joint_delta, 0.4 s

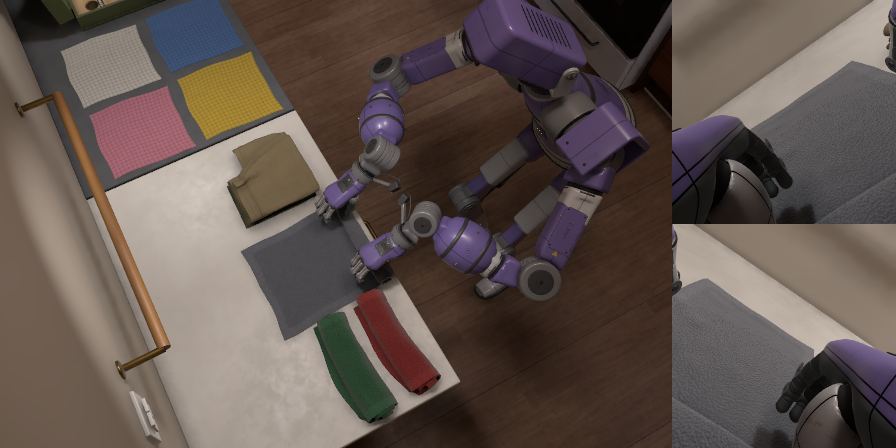R joints 80 28 -58 103 20 -80 59, 598 -64 851, 14 4 -99, 99 0 14, 43, tips 15 18 124, 21 75 125, 4 76 126, -12 76 121. L joints 81 34 -59 105 23 -77 59, 597 95 852, 15 -3 -99, -99 0 -15, 42, tips 15 -18 124, 21 -75 125, 4 -76 125, -13 -76 121. Torso joints 375. Base. Camera 958 632 2415, -20 -39 -90, -89 46 0

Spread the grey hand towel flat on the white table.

R486517500557509458517501t500500500i500500500r499500500 L484517505554511462514501t500501500m500500500 B500500500
